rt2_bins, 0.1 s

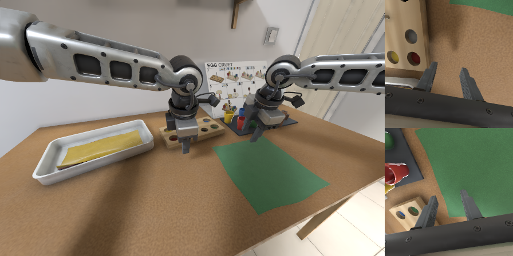R 470 -251 79, 25 2 -97, -96 -11 -25, 44. L 445 -23 78, 24 2 -97, -96 -11 -24, 44. Base. Head -7 31. Camera 129 -11 324, 85 -10 -52, -12 -99 0

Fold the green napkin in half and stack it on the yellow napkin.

0 124 116 126 128 134 130 153 122 116 126 127 134 130 153 128 128 128 128 128
